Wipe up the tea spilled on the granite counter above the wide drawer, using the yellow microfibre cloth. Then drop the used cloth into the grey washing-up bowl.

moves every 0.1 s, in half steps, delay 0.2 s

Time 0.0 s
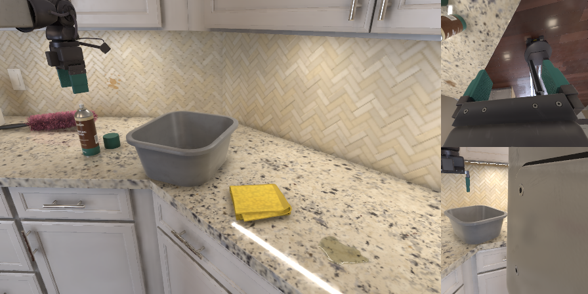C525 R396547447500600500568500427094e388499423

hold
R504500500503500499500
R514500499505502498500
R531500496511502497500
R551498493517504493500
R573496491524506488500
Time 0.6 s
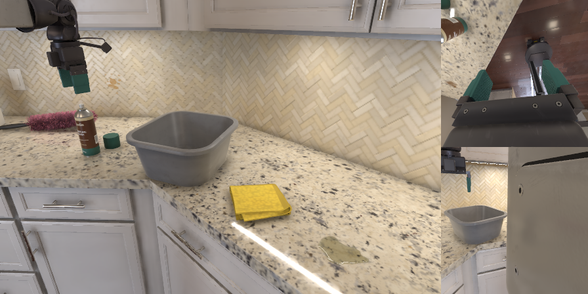C525 R399547447501600504568502427094e390499421

R592492488530508486500
R607488486531508485500
R612486485527508483500
R613486483523510483500
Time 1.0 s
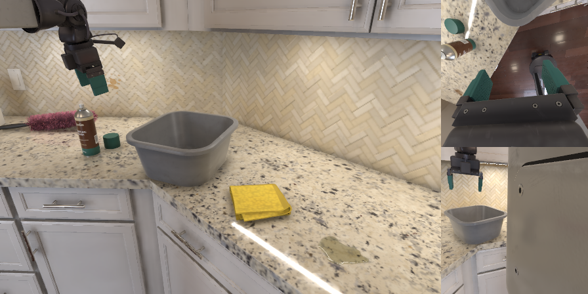C525 R413546445509598520565509425094e397499414

R612488480516510486500
R612492480508508489500
R612494480503508490500
R612498480500508491500
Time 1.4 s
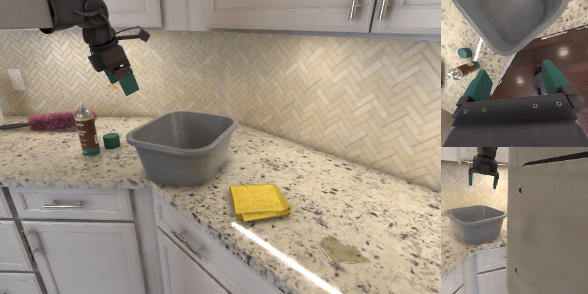C525 R439544440520592532561513422094e415499404

R613498479499506493500
R613498479498506495500
R613498479498506495500
R613498479497506494500
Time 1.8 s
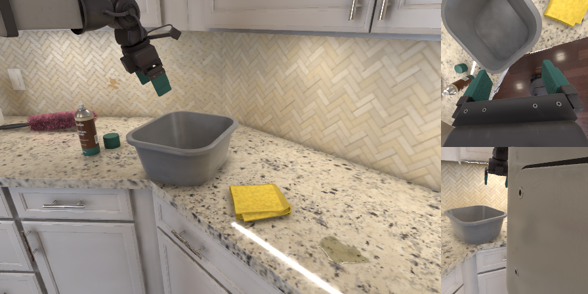C525 R459543437526591531559511420094e428499402

R613498479497504494500
R613498479497504494500
R611498479497504494500
R611498479
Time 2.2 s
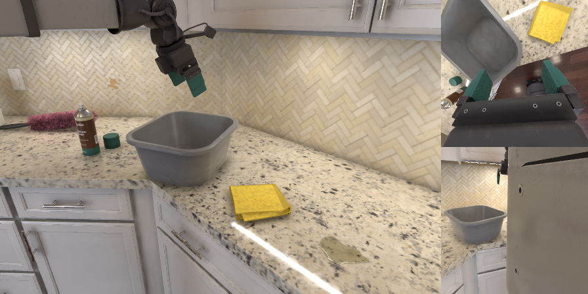C525 R482543432530591529557508418094e447499401

R613498479497504496500
R611498479496502495500
R609498478497502494500
R599498480497502494500
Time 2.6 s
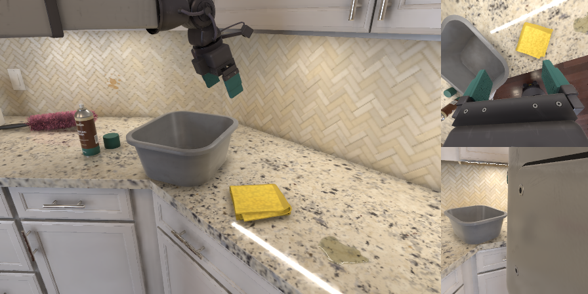C525 R507543427533591526555504417094e471499399

R586500482
R565500489497500496500
R542498493
R521498495
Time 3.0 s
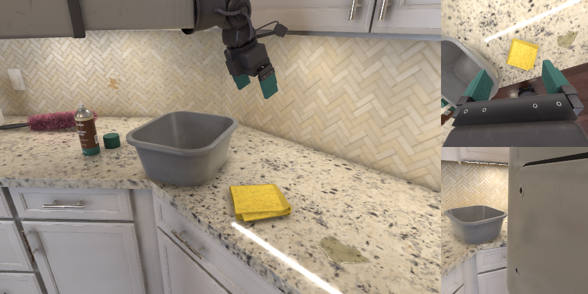C525 R525543423536590524555501416094e487499398

R508500498
hold
hold
hold
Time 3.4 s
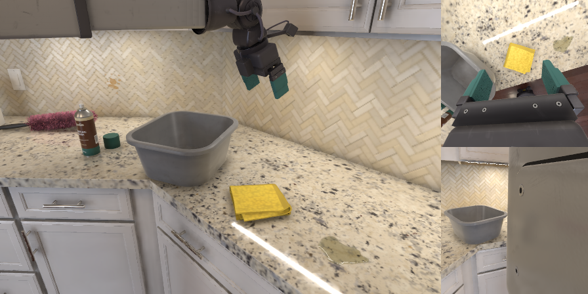C525 R528543423536590524555500416094e489499397

R500502500
R500510500e500510500
R500520500e500520500
R500530500e500530500
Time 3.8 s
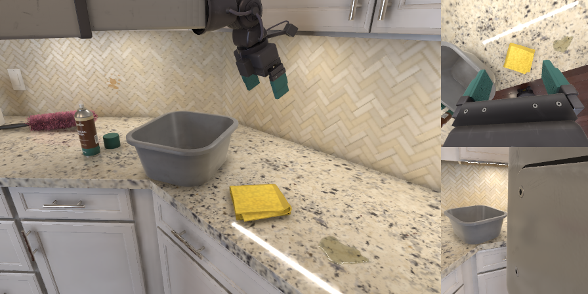C525 R528543423537590524555500416094e489499398

R500538500e500538500
R500548500e502544501
R500556500e504546502
R500560500e504548505
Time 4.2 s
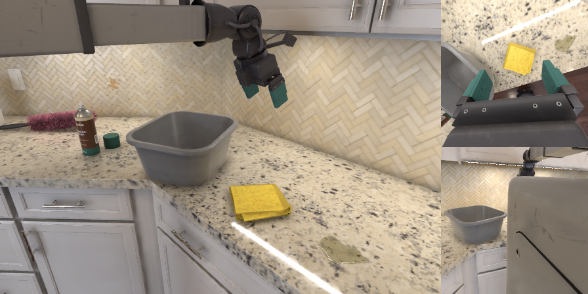C525 R528551423536590524555500416094e489507398

R500558500e504546502
R500558500e504546502
R500558500e502546501
R500556500e502546501
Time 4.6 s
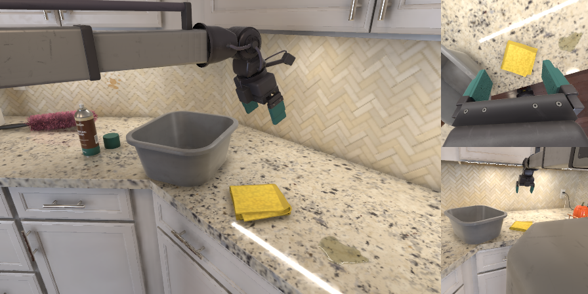C525 R528560423535591523555500416094e489514398

R500560500e502546501
R500560500e502546501
R500558500e502546501
R500558500e500546500
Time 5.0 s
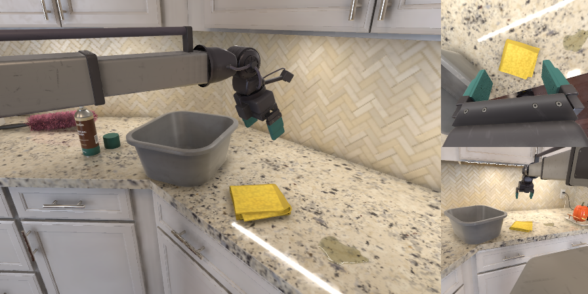C525 R528571423535591523555500416094e490527398

R500558500e502548501
R500558500e502546501
R500558500e500548500
R500558500e502548501
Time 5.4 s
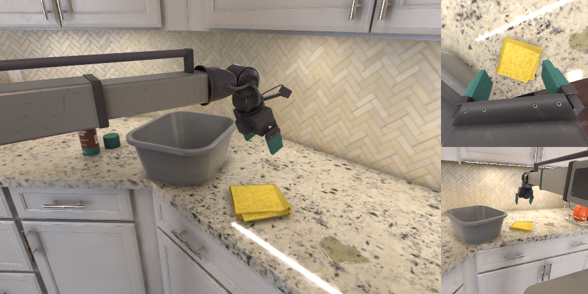C525 R528580423535591523555500416094e490534398

R500560500e502548501
R500558500e502546501
R500556500e500546500
R500558500e502546501
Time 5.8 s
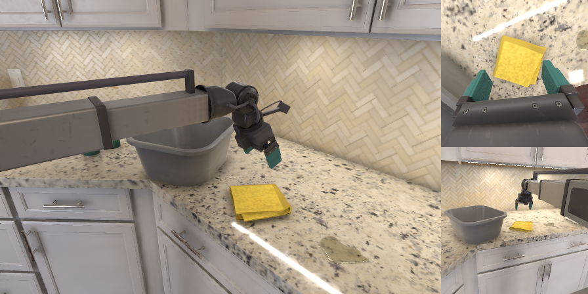C525 R528591423535591523555500416094e490547398

R500558500e502546501
R500556500e500546500
R500550500e498546499
R500540500e496542498
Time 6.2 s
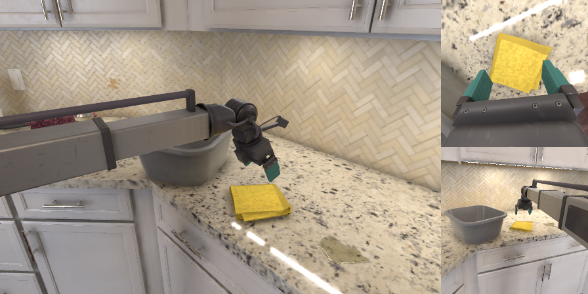C525 R528601423535591523555500416094e489557398

R500528500e498530499
R500514500e500514500
hold
hold
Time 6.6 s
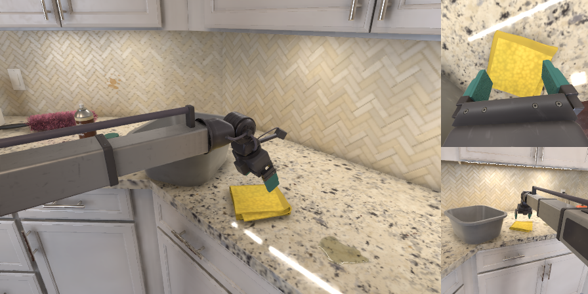C525 R528607423537590524555500416094e489563398

R500500500
R500510500e500510500
R500526500e500526500
R500544500e502540501
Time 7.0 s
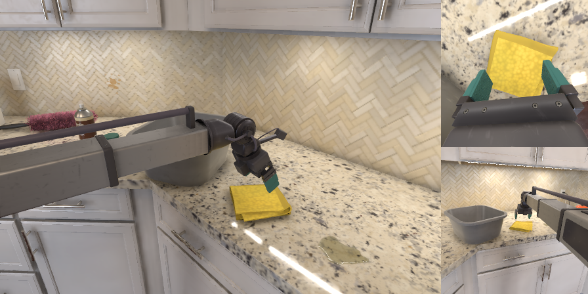C525 R528607423537590524555500416094e489563398

R500554500e504546502
R500558500e504548502
R500554500e502548501
R500544500e498544499
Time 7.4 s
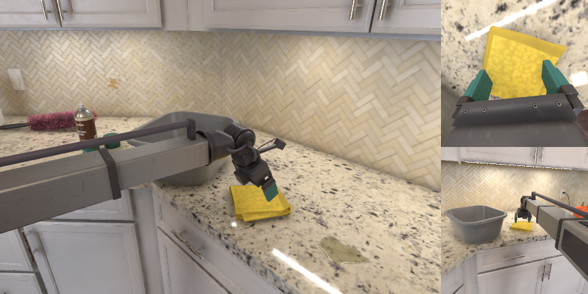C525 R528616423536590524555500416094e489570398

R500526500e496526498
hold
hold
hold
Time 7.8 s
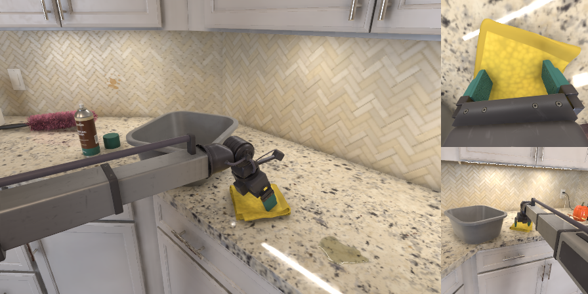C525 R528622423537590524555500416094e489579398

hold
R502502501500500500490
R500502500500500500490
R500502500500500500490
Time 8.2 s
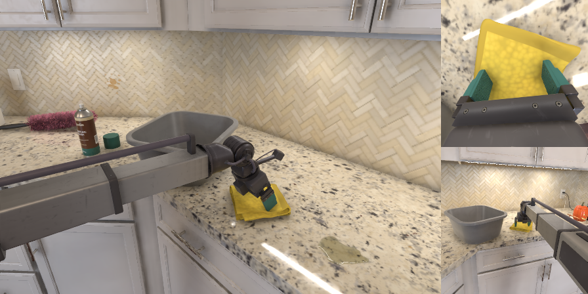C525 R528622423537590524555500416094e489579398

R502502501500500500490
R502502501500500500490
R502502501500500500490
R502502501500500500490
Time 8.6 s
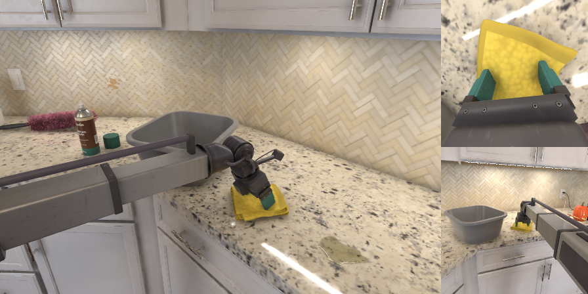C525 R528622423537590524555500416077e489579397

R502502501500500500490
R502502501500500500490
R501502503500500500490
R503502504500500500490
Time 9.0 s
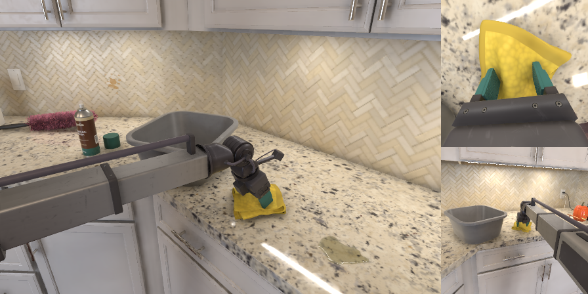C525 R527622423537590524555500416057e489579397

R504502502500500500490
R502502501500500500490
R502502501500500500490
R502502501500500500490
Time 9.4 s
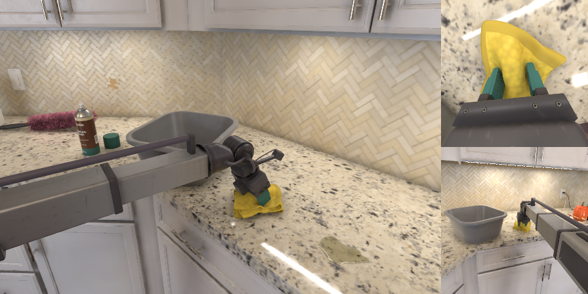C525 R528622423537590524555500416039e489579398

R502502501500500500490
R502502501500500500490
R502502501500500500490
R502502501500500500490
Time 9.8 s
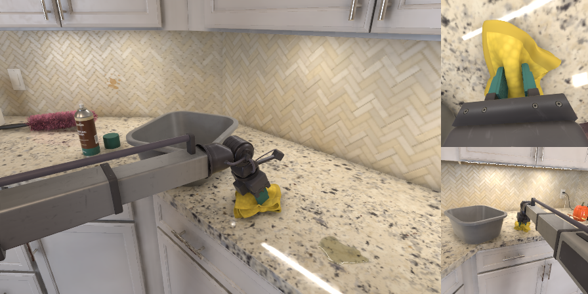C525 R527622423537590524555500416025e489579398

R502502501500500500490
R504502500500500500490
R510502494502502501490
R521500486502502501490
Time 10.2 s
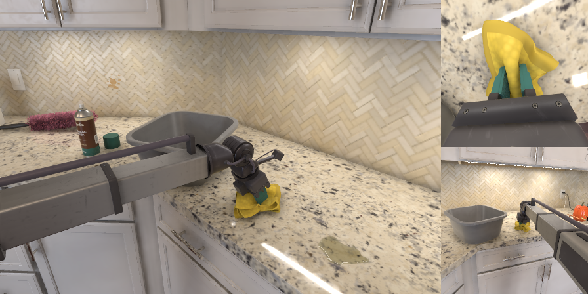C525 R528622423537590523554500416021e489579398

R537500472500506500500
R551502459500508500500
R564502448500510500500
R569502442501510498500
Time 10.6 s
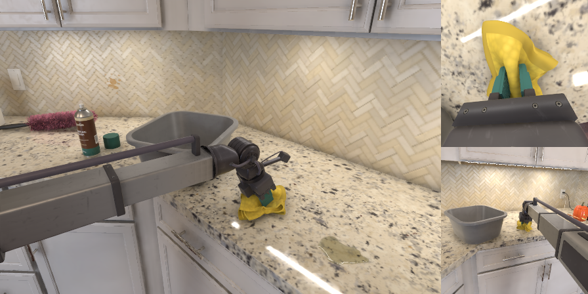C525 R533622418537590523551500414020e494579394

R569502442501512498500
R566500444498512499500
R563500450498510499500
R557502453500508500500
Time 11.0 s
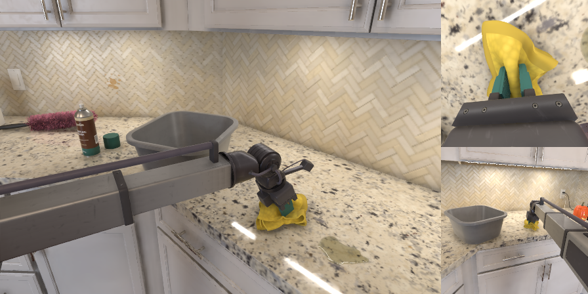C525 R546622406539590520545500411020e505579385

R551502455500510500500
R547502455500510500500
R544500451500510500500
R540500446500508500500
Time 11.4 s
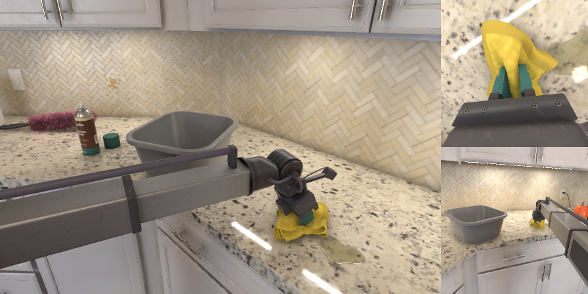C525 R555622398540590518541500409020e512579380

R534502444498508499500
R529502441498510499500
R526502439500510500500
R524500438500510500500
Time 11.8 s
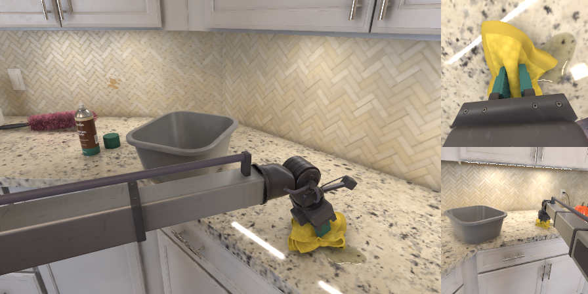C525 R562622388541590516536500407020e518579372

R524500438500510500500
R522502437498510499500
R522502437498510499500
R520502436500510500500
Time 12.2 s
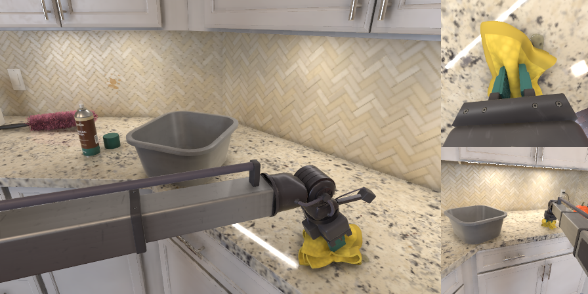C525 R567622374542590514530500405020e522579360

R522502437500510500500
R526502442500510500500
R537502452498508499500
R545502470498506499500
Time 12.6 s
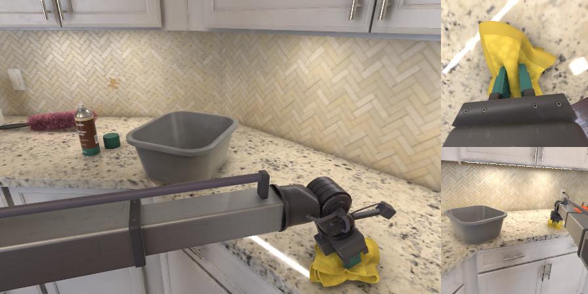C525 R570622362543590512525501403020e525579351

R546502502
R537502533500500500500
R519502553500496500500
R499500561501494498500
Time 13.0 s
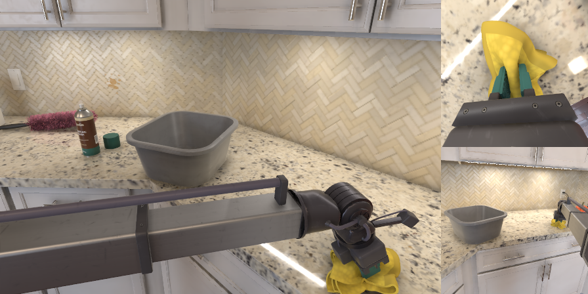C525 R578622361542590510523500403020e533579350

R488500566501494498500
R484502569502494501500
R483502566502492501500
R483502566502492501500
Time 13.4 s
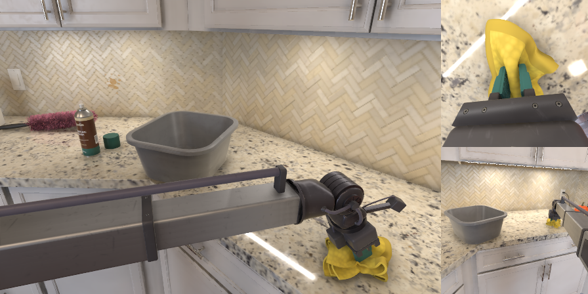C525 R577622371543590511527499404020e532579358

R481500565500492500500
R481502565502492501500
R479502566502492501500
R478502563502492501500
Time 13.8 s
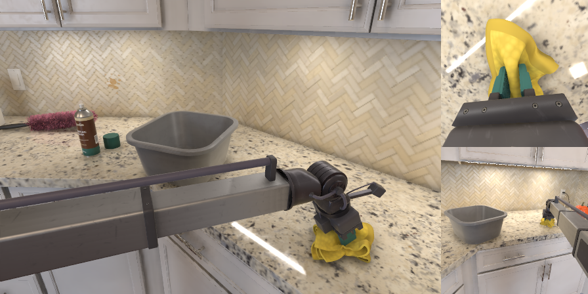C525 R573622385542590514533499406020e529579370

R477500565500492500500
R477500565500490500500
R476502562502490501500
R476502558502492501500
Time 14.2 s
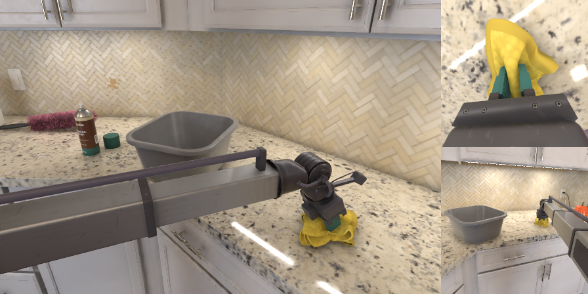C525 R568622397541590516537499407020e525579380

R479502552502492501500
R483502545
R488502532500494500500
R491502520
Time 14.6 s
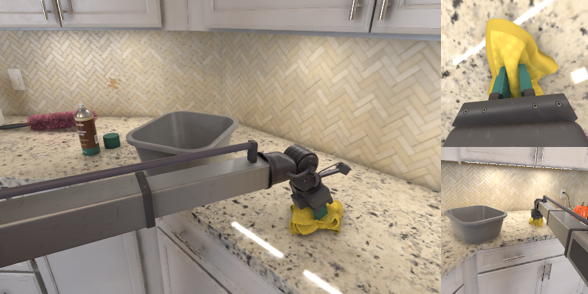C525 R564622407540590518541500409020e522579387

hold
hold
hold
R500500504
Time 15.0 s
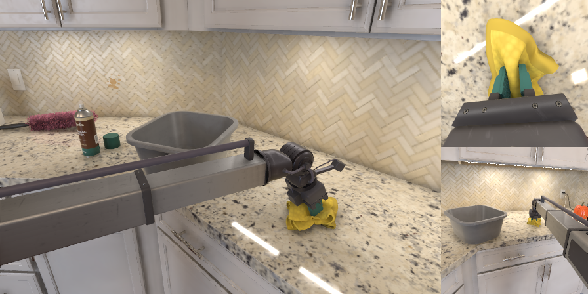C525 R563622409540590518542499409020e521579389

R500494504e500492500
R500482504e500482500
R501468503e501468498
R500456500e499458497
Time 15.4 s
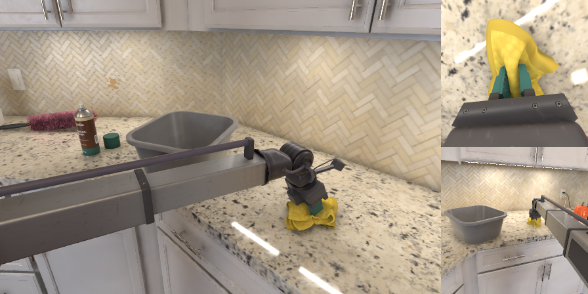C525 R563621409540590518543499410020e521577389

R500446500e497452496
R500438500e494452494
R500438500e496452495
R500440500501498503500e497454496
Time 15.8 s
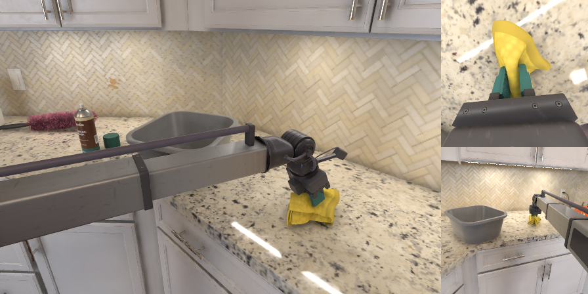C525 R563611409541589519543500410020e521568389

R500442500e499452497
R500442500e500452500
R500440500e497454501
R500442500e497454501
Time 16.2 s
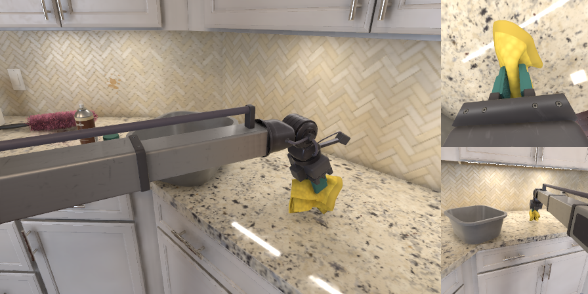C525 R563602409541589520543500410019e521560389

R500442500e499454502
R500442500e497454501
R499440502e497452501
R500442500e497454501
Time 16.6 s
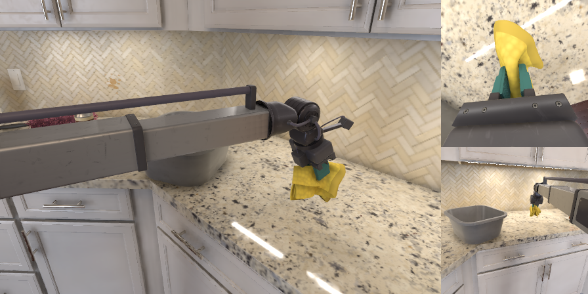C525 R563591409541589520543500410019e521548389

R500442500e500454500
R500442500e500452500
R500444500e499452502
R500450500e502454501
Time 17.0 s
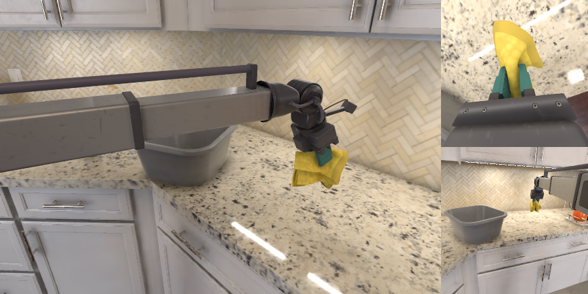C525 R563582409541589520543500410019e521540389

R500460500e505458503
R500476500e504474502
hold
hold
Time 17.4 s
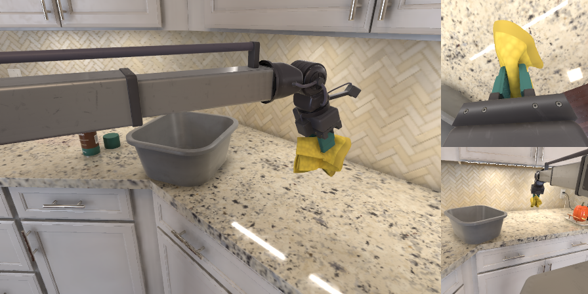C525 R563574409540590519543500410019e521530389

R492500507500498500500
R484500514500496500500
R465500527500494500500
R450500539500492500500
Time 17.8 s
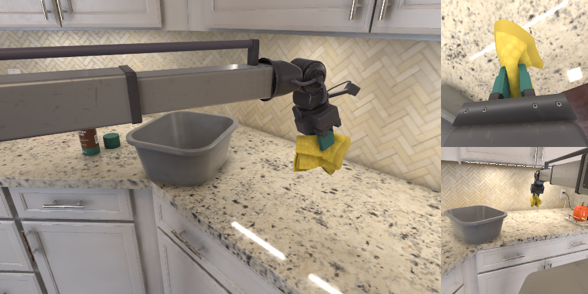C525 R562573410539590519544500410019e520529390

R433500553500490500500
R422500563500486500500
R414500568500486500500
R414500568500486500500
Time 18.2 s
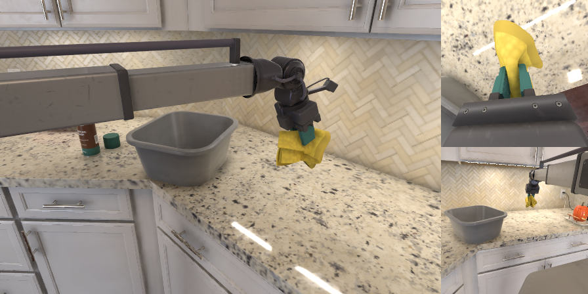C525 R549573421538590521549500413019e509529398

R414500568502484501500
R414500568502484501500
R416500569500484500500
R413500570500484500500
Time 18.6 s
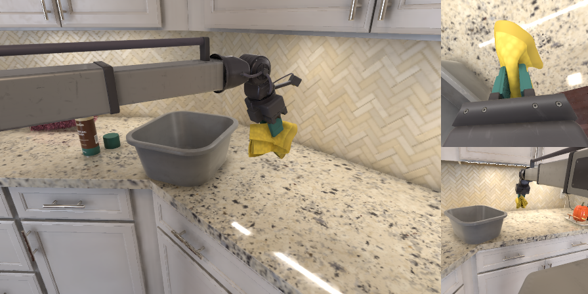C525 R534573433536590525556500417019e497529405

R414500568500484500500
R414500568500484500500
R414500568500484500500
R414502568502484501500
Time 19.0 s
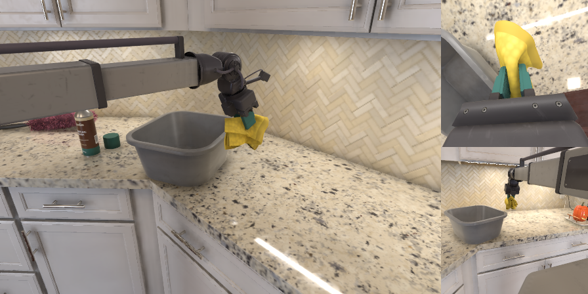C525 R514573449534590528565500424019e479529418

R415500566502484501500
R414500568500484500500
R414500568499482502500
R413500570499482502500
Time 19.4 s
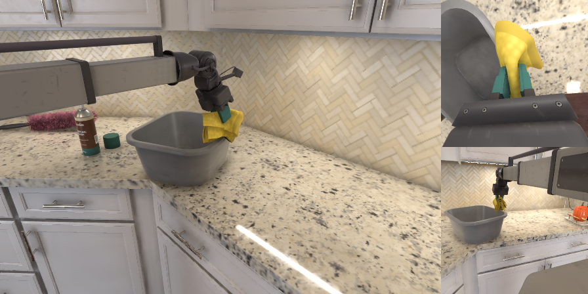C525 R499573461531590532572500430019e468530426

R417500567500484500500
R418500565500484500500
R426500558502486501500
R438500549502488501500
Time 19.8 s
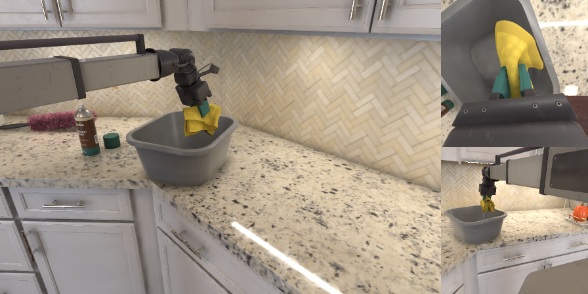C525 R482573475527590534579499438019e455529437

R455500533500490500500
R474500520500492500500
R488500510
hold
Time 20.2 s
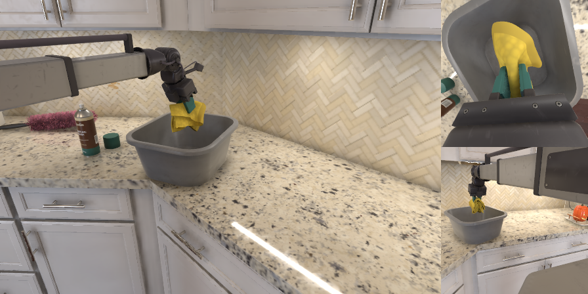C525 R470573484525590536583500444019e445529445

hold
R500500500
hold
hold
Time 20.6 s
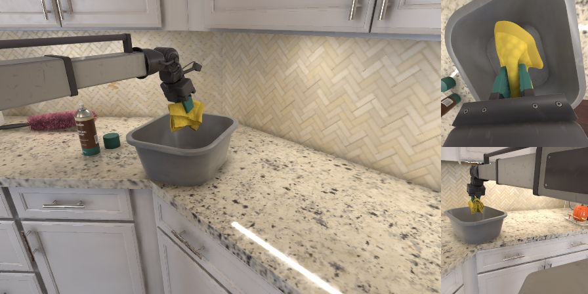C525 R469573484524590537583500444019e444529446

hold
hold
hold
hold
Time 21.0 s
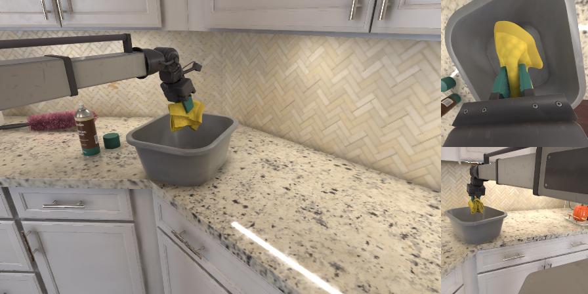C525 R469573484524590537583500444019e444529446

hold
hold
hold
hold
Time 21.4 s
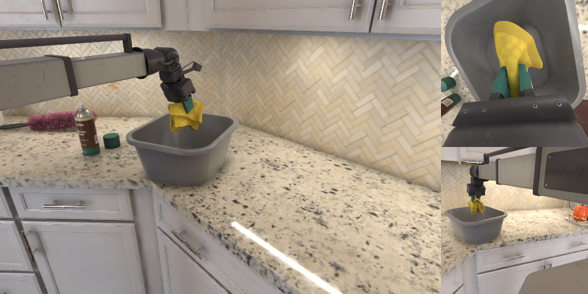C525 R470573484524590537583500444019e444529446

R500504500
R500514500e500514500
R500530500e500530500
R500546500e501542503
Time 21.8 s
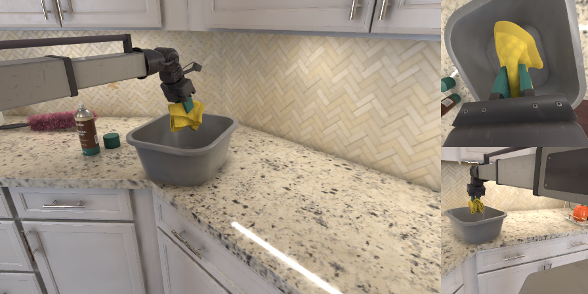C525 R470574484524590537583500444019e444530446

R500560500e503548504
R500560500e503548504
R500558500e501546503
R500558500e499546502
